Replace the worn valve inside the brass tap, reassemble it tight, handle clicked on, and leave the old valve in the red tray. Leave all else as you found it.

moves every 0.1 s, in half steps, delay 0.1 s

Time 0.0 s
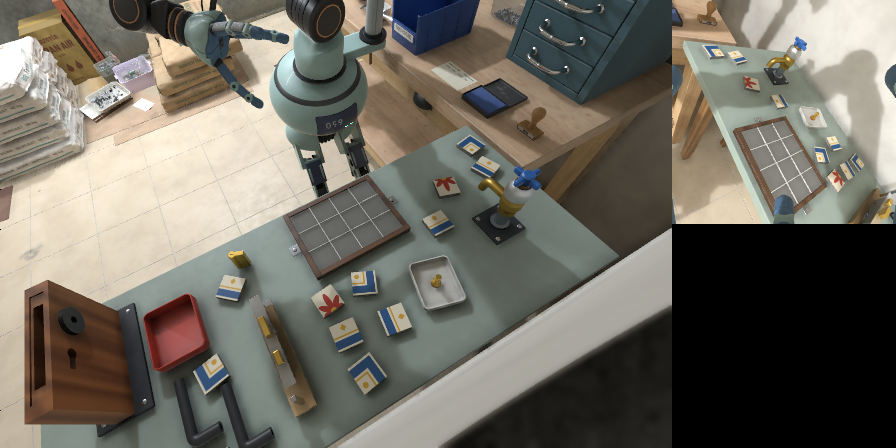C558 R458586397591529470471493405142t500418647i571541647m429541647e461517452

hold
B503497500
B510491500
B519483500
B527476500
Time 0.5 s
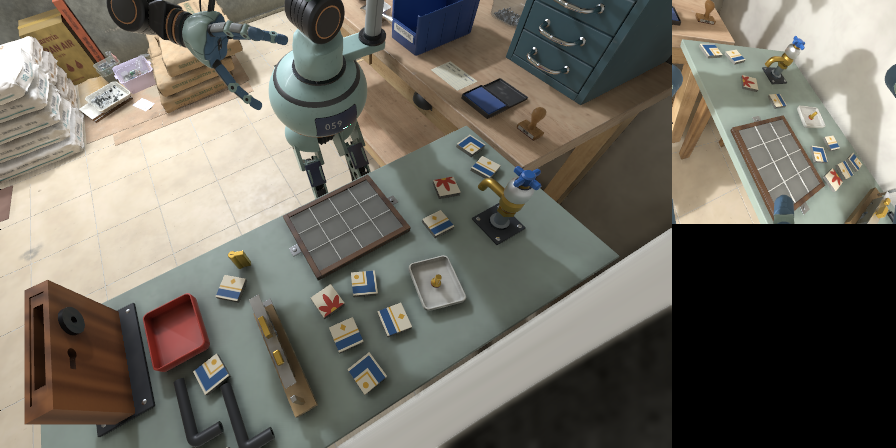C558 R457586394591529470471493405142t500418647i571541647m429541647e460517450

B532471500
B533470500
B531473500
B525478500
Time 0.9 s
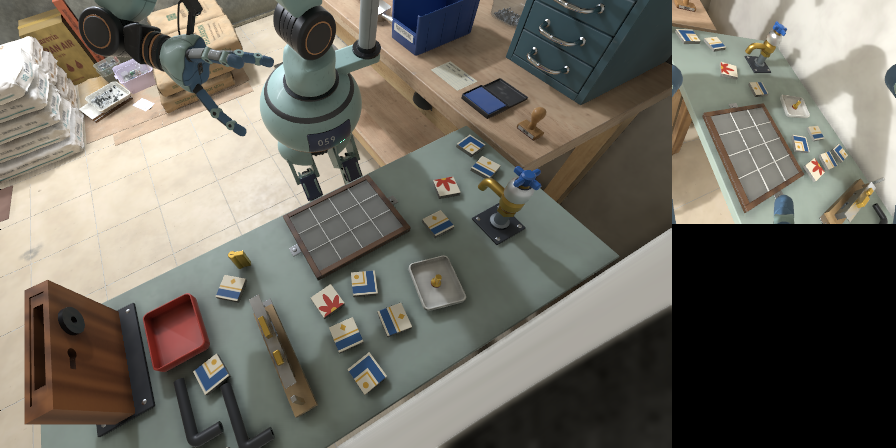C558 R451586376591529470471493405142t500418647i571541647m429541647e455517433

B517485499
hold
hold
hold
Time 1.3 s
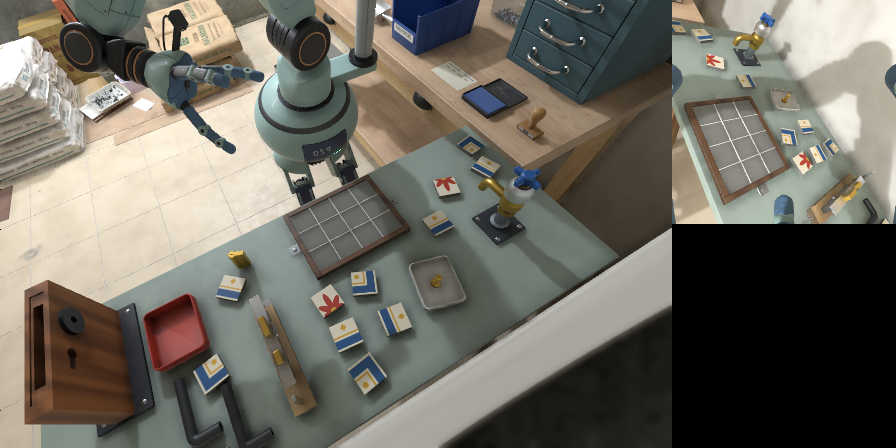C558 R448586367591529470471493405142t500418647i571541647m429541647e452517423

hold
hold
hold
hold
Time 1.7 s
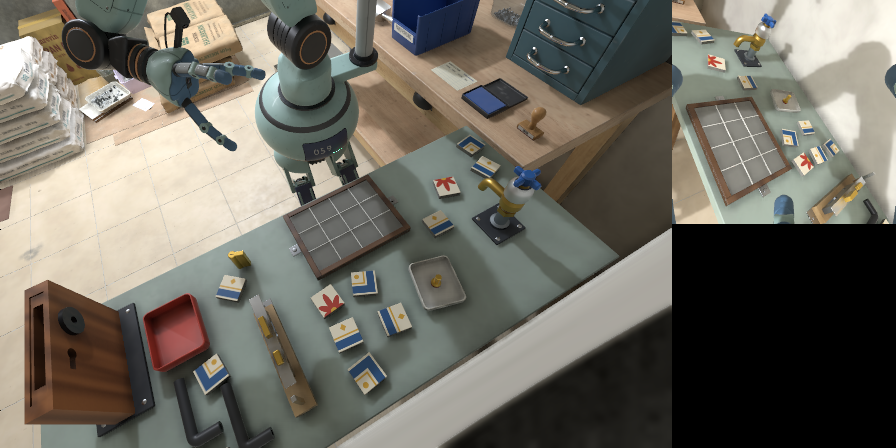C558 R449586368591529470471493405142t500418647i571541647m429541647e452517424

hold
R520492488499498504500t500511500i491495500m509495500
R545484473496498511500t500512500i490494500m510494500
R576482459495496530500t500511500i491495500m509495500
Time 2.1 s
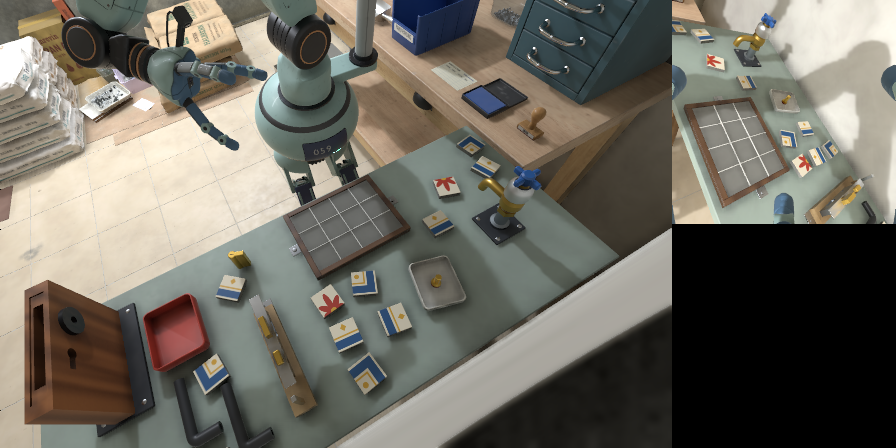C558 R453584366590532470472491405130t500427647i563537647m437537647e456516425

R600484449497494552500t500507499i491495499m509495499
R611486447494494571500t500506500i491495500m509495500
R616488446488496581500t500505500i491495500m509495500
R608492454476500579500t500506500i490494500m510494500
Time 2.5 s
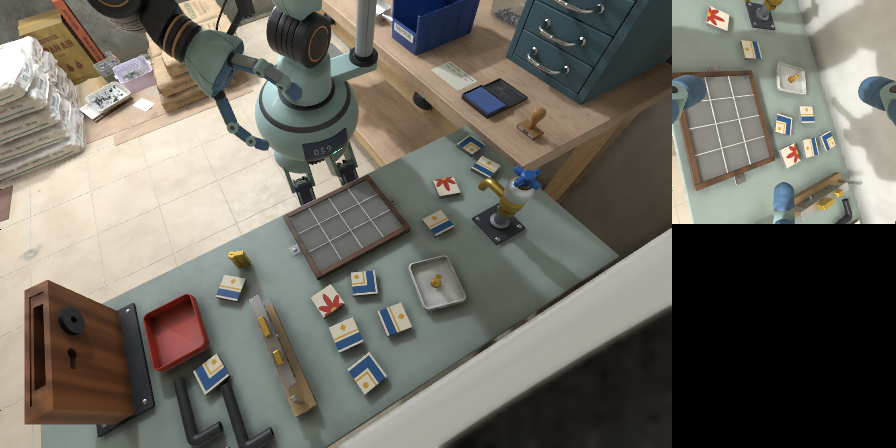C558 R473583355572564472483478404111t500435647i554531647m446531647e472513437

R600494460465500572500t500507500i490494500m510494500
R597494465463498563500t500508500i490494500m510494500
R602496465462494552500t500508500i490494500m510494500
R608498465468488543500t500508500i491495500m509495500
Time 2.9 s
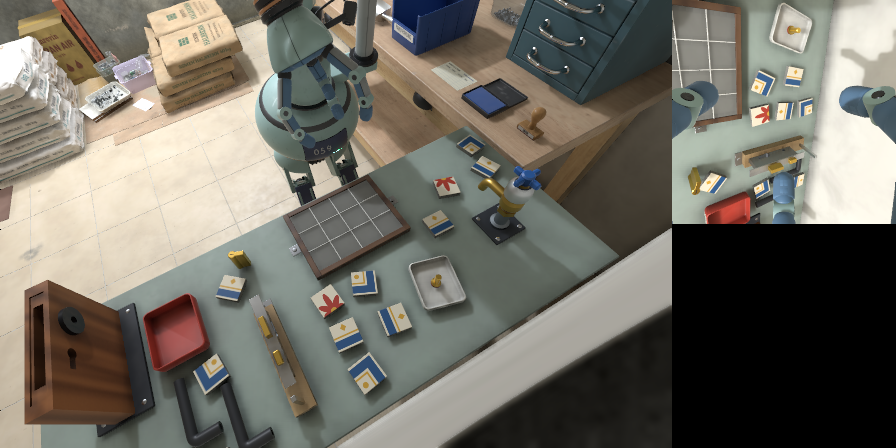C558 R494582347534583455502452412088t500443647i543525647m457525647e475512458

R618500467477480532500t500508500i496498500m504498500
R623502471488476519500t500508500i497498500m503498500
R627508479496472511500t500502500i496498499m504498499
R625512487498470506500t500515497i478487493m522487493
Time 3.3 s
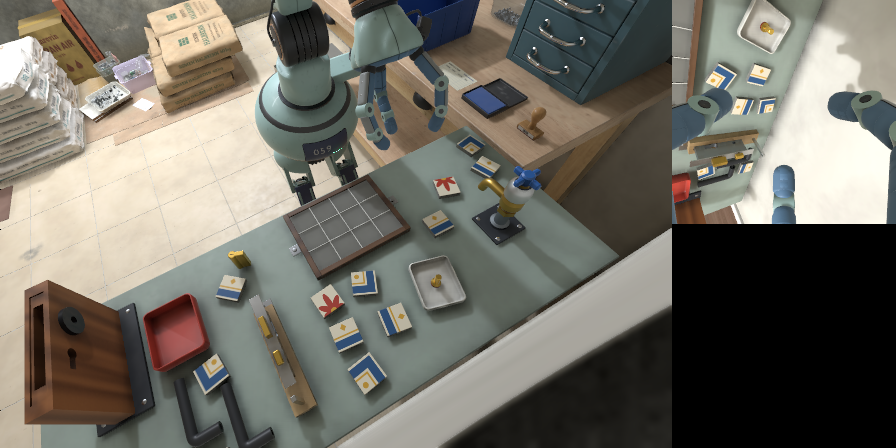C558 R519582340524582448525443422072t500453647i537521647m463521647e468511451

R626516496502468505500t500505500i499500500m501500500
R625520504511468511500t500502500i502501501m498501501
R623524514524470520500t500498501i511506503m489506503
R622532524538472530500
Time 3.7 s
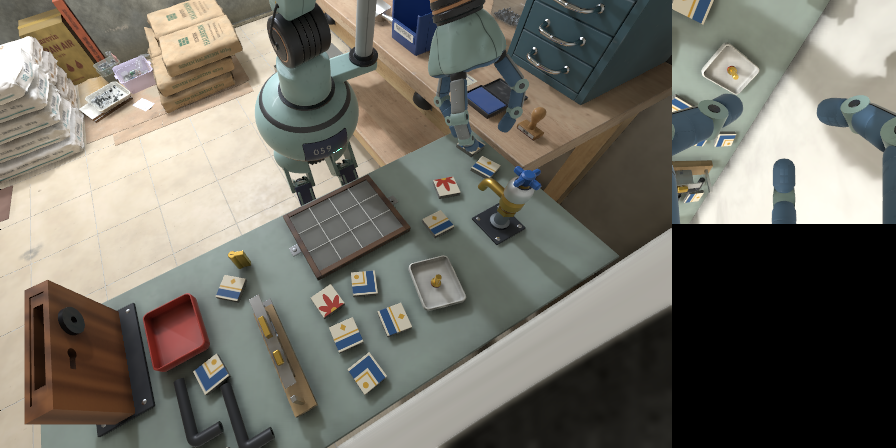C558 R546586340528587459546450427060t500459646i531518646m469518646e475513436

R614540534544474536500
R604552541544476536500m499501500
R585564542535478531500
R559572536525482523500
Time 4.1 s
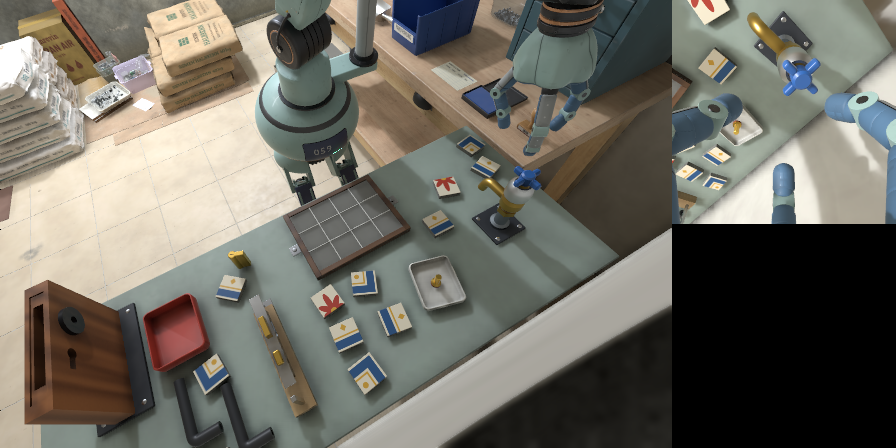C558 R569596349508599491568488428066t500459646i535520647m465520647e498524416

R530566522513490511500
R510550508505496504500
R499524502500498500500
hold
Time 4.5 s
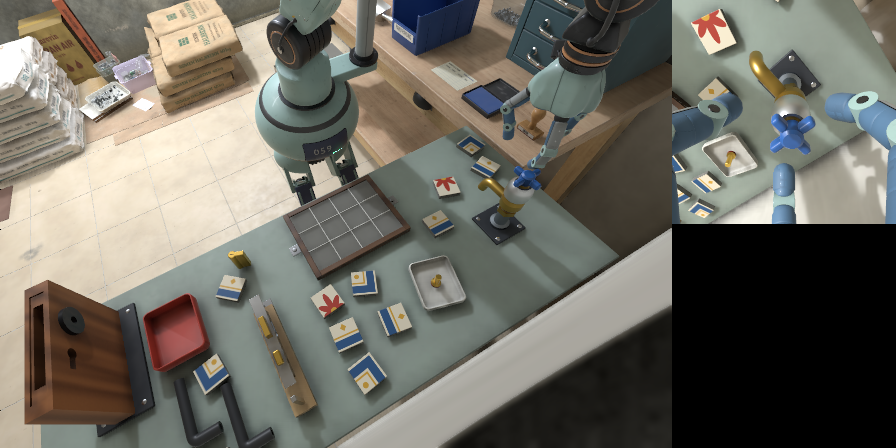C558 R575608353500600500573500432066t500459646i535520647m465521647e510533409

hold
hold
R504506480
R506514464
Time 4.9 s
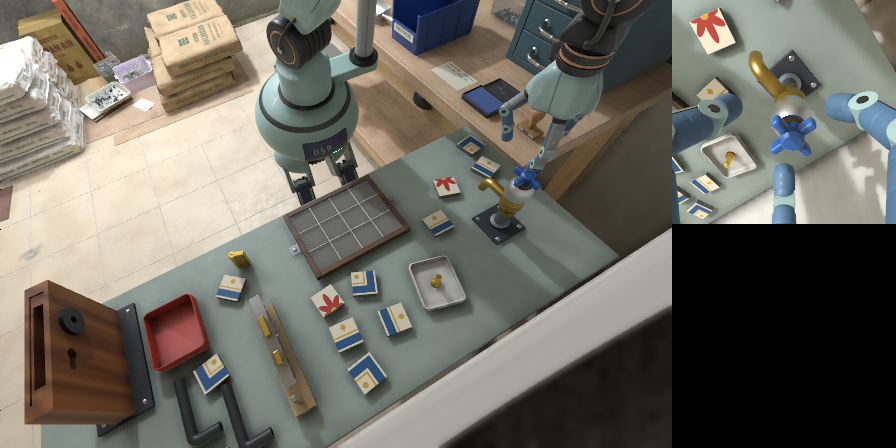C558 R575609352500600500574500432066t500459646i535520647m465521647e510533409

R504532467
R503544482500502500500
R500540494
R500532500
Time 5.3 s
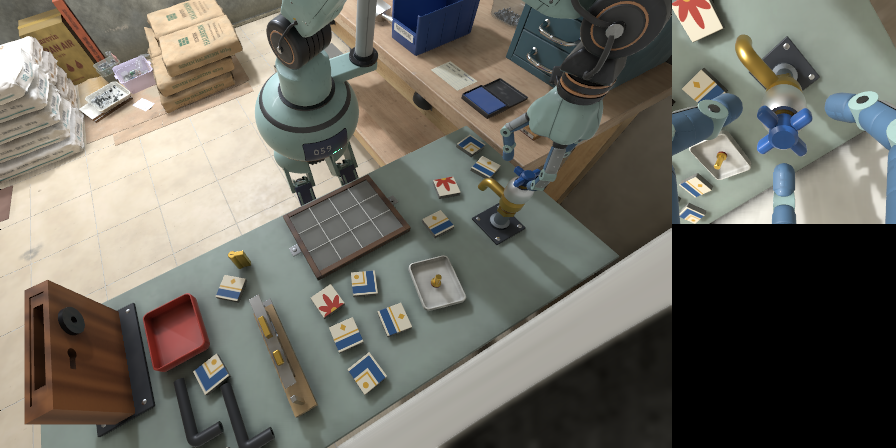C558 R576616347500600500573500432066t500459646i535520647m465521647e513538405

R500518500
hold
hold
hold
Rt500512500i489494500m510494500
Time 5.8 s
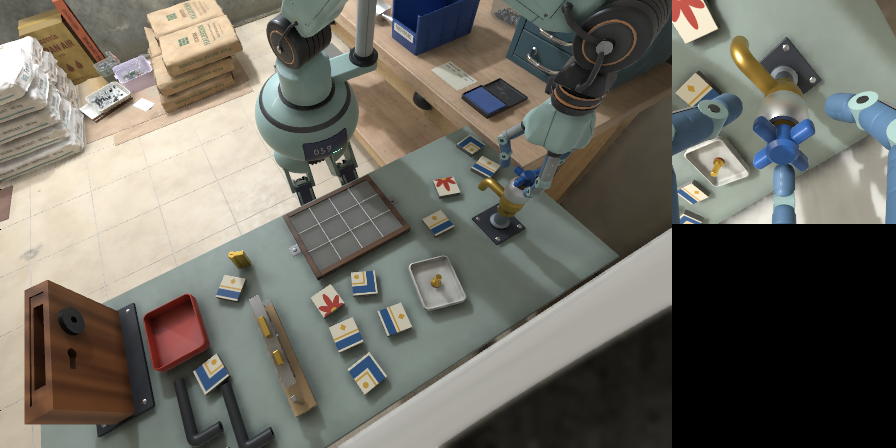C558 R576619347500600500573500432066t500459646i535520647m465521647e513539404

hold
Rt500512500i489494500m511494500
Rt500512500i489494500m511494500
Rt500506501i490494500m511494500
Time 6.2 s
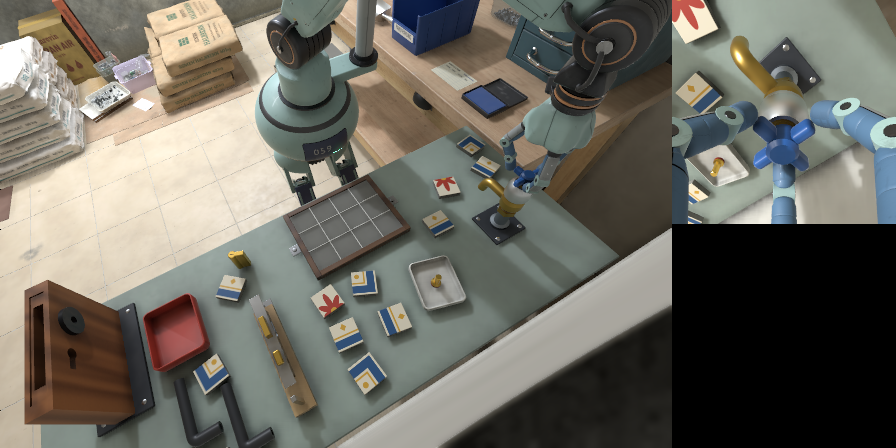C558 R576619347500600500573500432042t500471647i525514647m474515647e513539404

Rt500511495i485491493m515491493
Rt500523487i471483480m530483480
Rt500533480i461478468m539477468
R500494500t500532481i463479470m539478470
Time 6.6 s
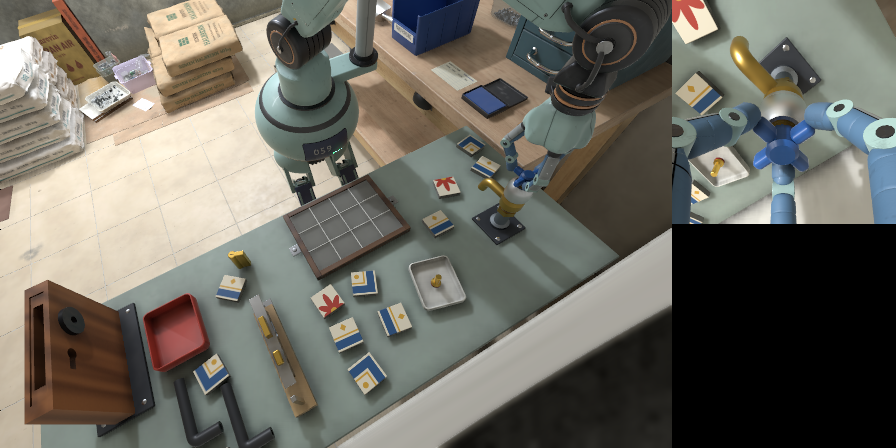C558 R576619347500600500573500432037t500473646i522512646m476513647e513539404

R500486500t500531482i463480472
R500478500
R500476500t500530483m538478471
R500476500t500527486i465483476m536478474
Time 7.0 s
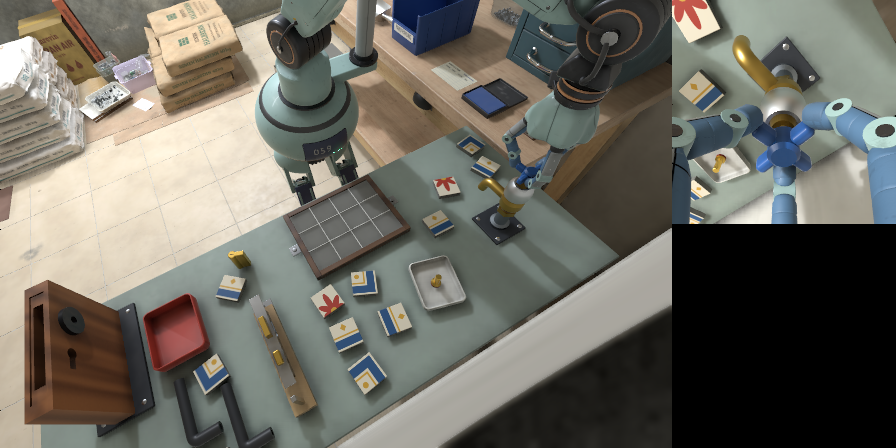C558 R576616347500600500573500432035t500475645i522510646m477515647e513538405

R500470500t500525488i467486479m533479477
R500472500m533478476
R500486500
hold
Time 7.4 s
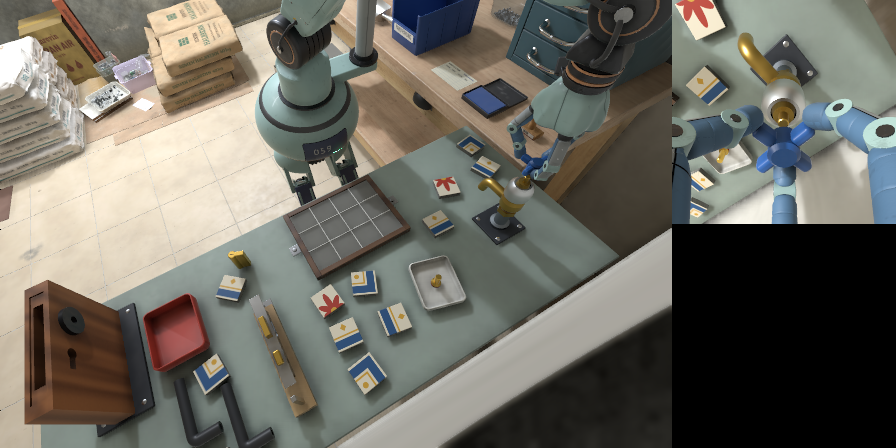C558 R576610347500600500573500432036t500475645i522511646m476514647e512537405

hold
hold
R515490500
R534484501
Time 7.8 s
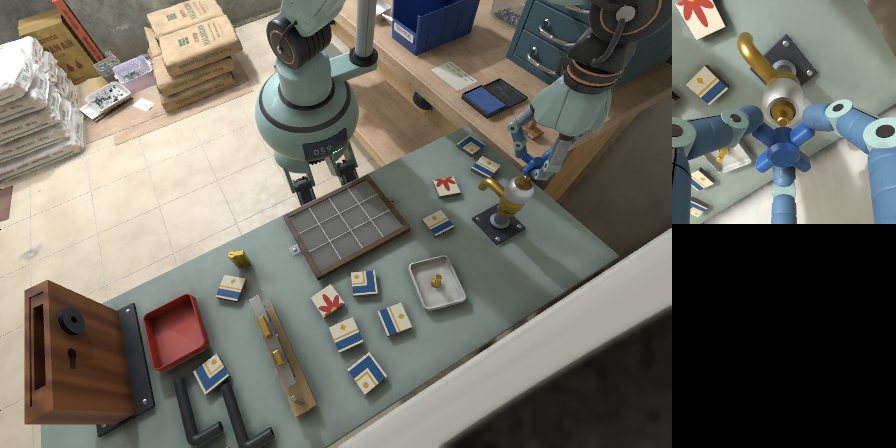C558 R577609347500600500573500432036t500475645i522511646m476514647e513538405

R563500499i467486479
R581526497
R584560499t500526486i466485477m536477473
R575586499t500529484i463483473m540476469
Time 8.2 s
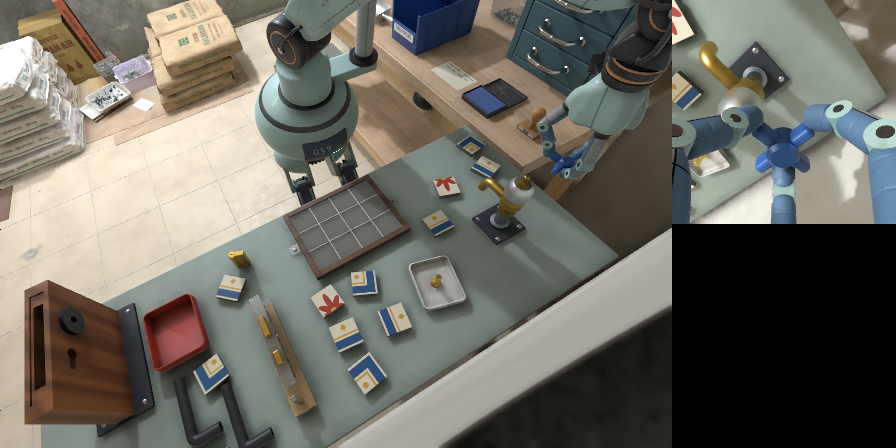C558 R590612346500600500573500432036t500475645i521512646m475514647e521547402

R558604499
R541612499
R526614499m539477470
R514614501
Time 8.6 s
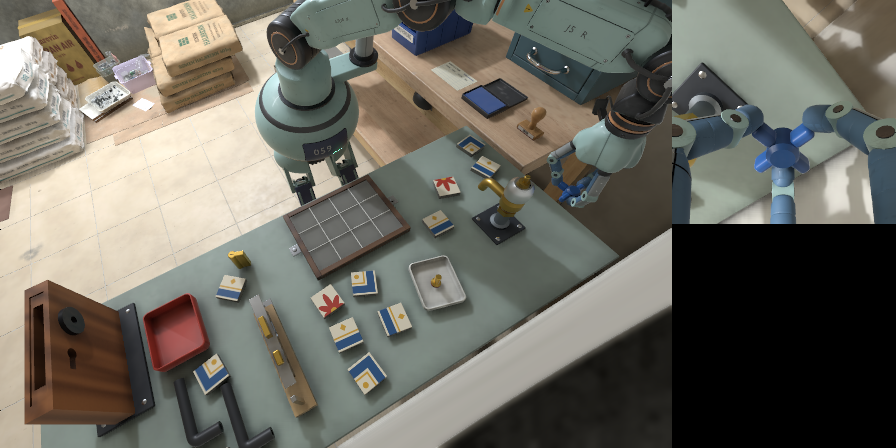C558 R602635346500600500573500432036t500475645i521512645m475514647e532563399

R506592500
R502566501
R500544500
R500528500i464484475m540477470
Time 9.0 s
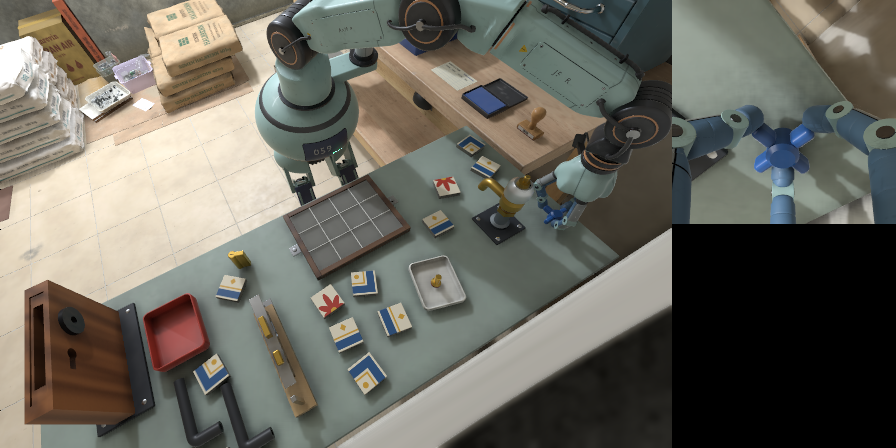C558 R603653346500600500573500432036t500475645i520512645m475514647e535570397

R500516500
hold
hold
R500500500t500515494i479491490m523487489
R500498500t500499500i499500500m501500500
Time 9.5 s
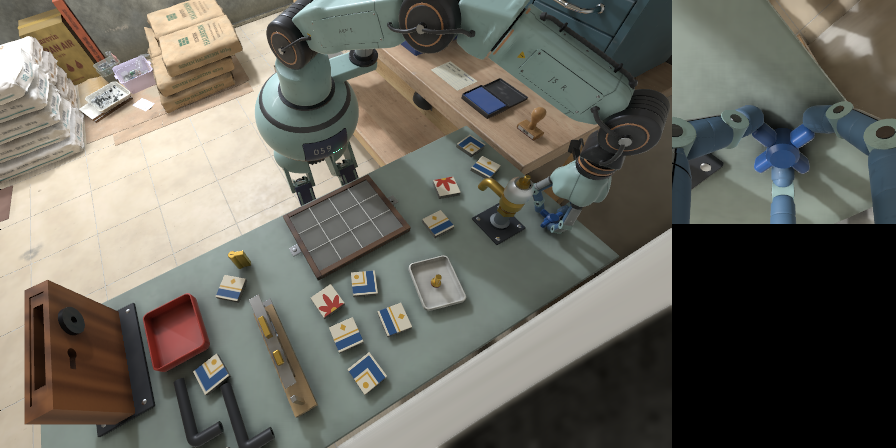C558 R603656346500600500573500432036t500475645i520512645m475514647e536572397

R500496500t500498500i502501500m498501500
Rt500496500i503502500m497501500
Rt500490500i510505500m493504499
R500494500t500488501i511506500m493505499
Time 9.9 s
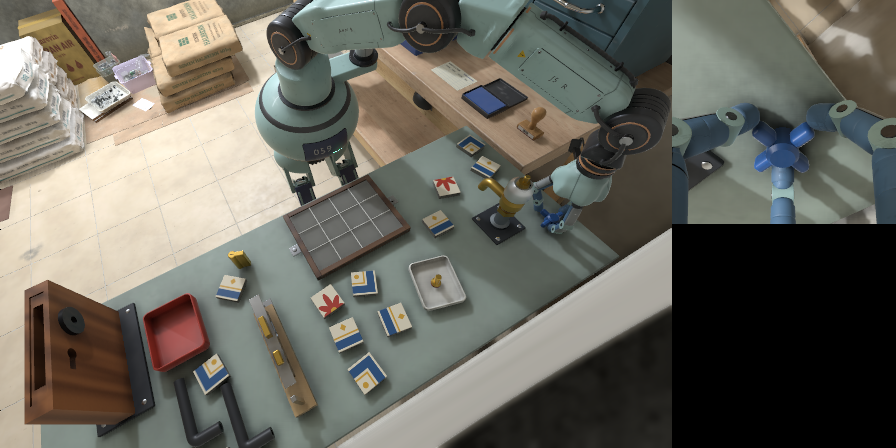C558 R603656346500600500573500432043t500471645i523514646m471515647e536571397

R500472500500502500500t500493501i508504501m496504500
R500448500500510500500m499501500
R496418499500538500500
R490398498500568500500
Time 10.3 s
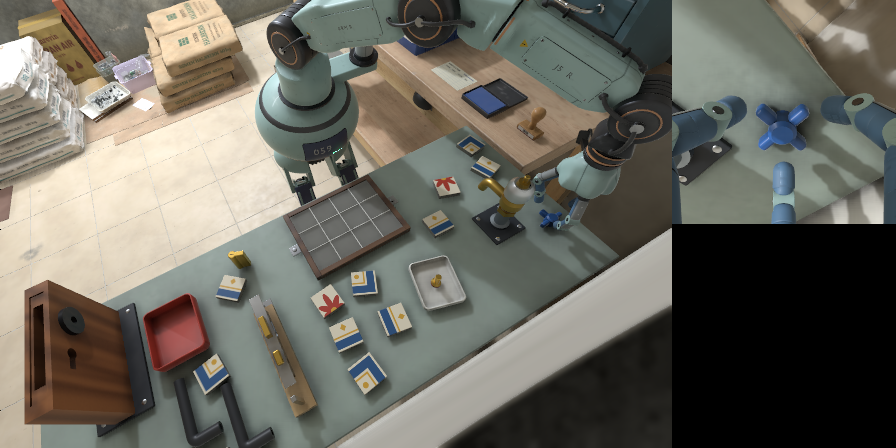C558 R603648346500600500568500427060t500462646i533519647m466519647e535569397

R482394497500584500500
R475402499500590500500
R467410498500592500500
R454418497501592503500
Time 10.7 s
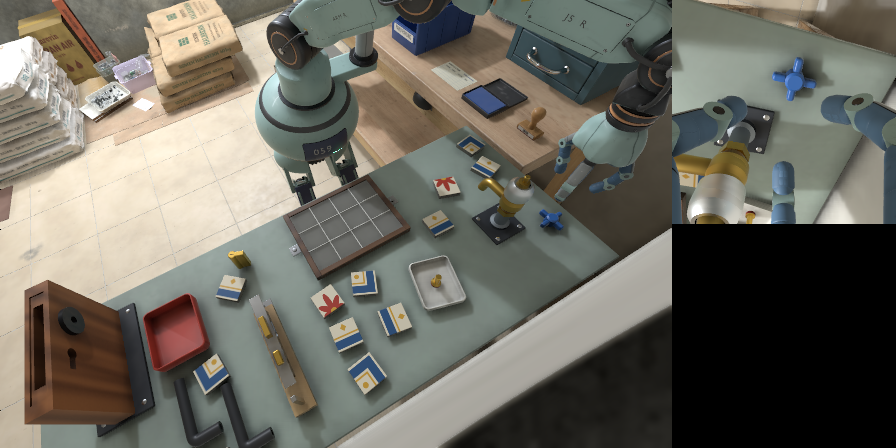C558 R599626346501600500512500401060t500462646i533519647m466519647e531560399

R438428495501594503500
R425442494500590500500
R419464494500580500500
R422490495500564500500
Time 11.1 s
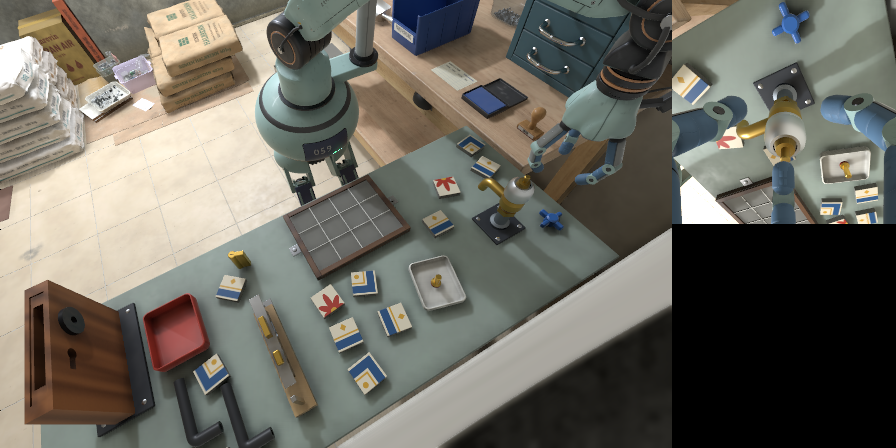C558 R585611345501600500448500415060t500462646i533519647m466519647e521546402

R448518497499540502500
R475540499499522502500
R494560500
R500568500
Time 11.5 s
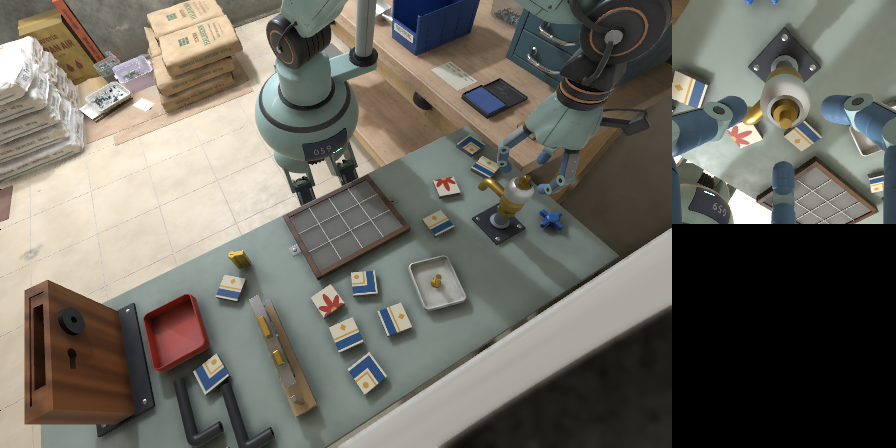C558 R575617344500600500426500432060t500462646i533519647m466519647e513539404

R500558500
R500540500
R500518500
hold
